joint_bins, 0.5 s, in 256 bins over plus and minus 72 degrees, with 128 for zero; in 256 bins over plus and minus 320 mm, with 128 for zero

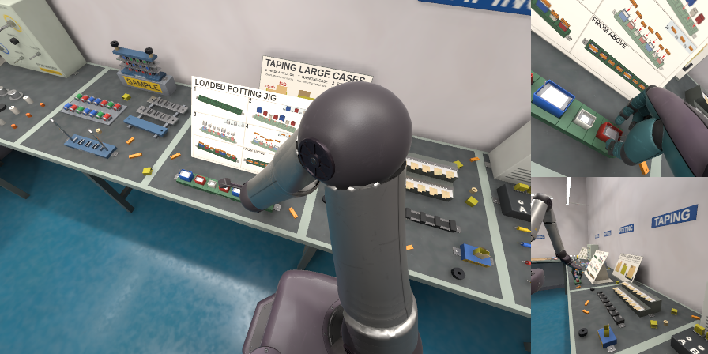R joints -52 33 5 121 95 -33 -47, 359 301 53, -1 -2 -100, 100 1 -1, 14, tips 15 27 125, 15 67 126, 6 44 71, -10 40 64, -22 39 59. Torso joints 720. Base. Head 20 57. Camera 7 179 742, 52 18 -84, 34 -94 0

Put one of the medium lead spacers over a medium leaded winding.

132 118 131 131 158 113 125 46 128 128 128 128 128 128 128 128 129 128 128 128 128 128 128 128 128 128 128 128 128
